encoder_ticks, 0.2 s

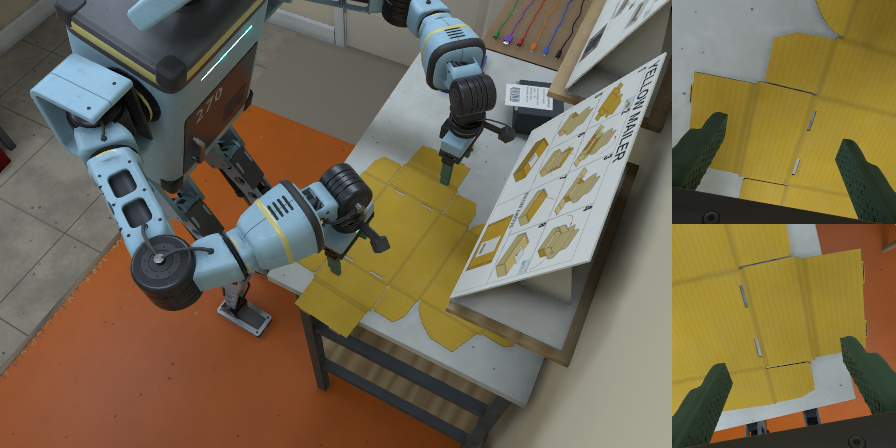R joints 104 37 -85 100 87 -91 67, 496 -167 974, 0 2 -100, -9 -100 -2, 85. L joints 103 22 -86 69 86 -88 40, 594 144 948, -1 -3 -100, -10 -99 3, 85. Torso joints 461. Base. Camera 781 -650 1951, -29 45 -84, 87 48 -4
3232,2471,1075,3180,3033,1017,2812,85,3223,2302,1064,2828,3022,1046,2508,85,461,0,0,2048

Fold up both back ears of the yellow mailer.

3191,2424,1063,3059,2993,1064,2750,85,3172,2244,1057,2726,2990,1100,2454,85,461,0,0,2048
